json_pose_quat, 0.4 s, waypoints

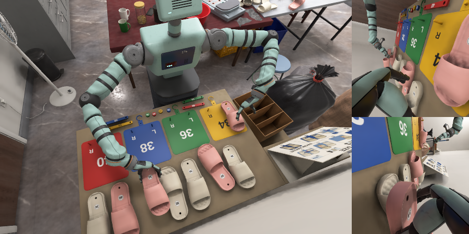R 629 -309 908, 64 3 -77, -3 100 1, 70, tips 13 -2 105, 18 80 106, 4 82 105. L 480 278 925, 53 1 -85, -3 100 -1, 81, tips 13 17 100, 18 -92 103, 4 -96 102. Base. Camera 800 -242 1715, -48 16 -86, 31 95 0
{"right": {"position": [0.629, -0.309, 0.908], "rotation": [0.341, -0.015, 0.940, 0.009], "gripper": 0.070, "thumb": [0.013, -0.002, 0.105], "index": [0.018, 0.080, 0.106], "middle": [0.004, 0.082, 0.105]}, "left": {"position": [0.480, 0.278, 0.925], "rotation": [0.275, -0.014, 0.961, -0.001], "gripper": 0.081, "thumb": [0.013, 0.017, 0.100], "index": [0.018, -0.092, 0.103], "middle": [0.004, -0.096, 0.102]}, "base": [0.000, 0.000, 0.000]}

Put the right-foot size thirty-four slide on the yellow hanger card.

{"right": {"position": [0.556, -0.185, 0.909], "rotation": [0.342, -0.010, 0.939, 0.010], "gripper": 0.055, "thumb": [0.016, 0.044, 0.098], "index": [0.017, 0.051, 0.105], "middle": [0.003, 0.063, 0.103]}, "left": {"index": [0.018, -0.096, 0.101], "middle": [0.004, -0.095, 0.102]}}
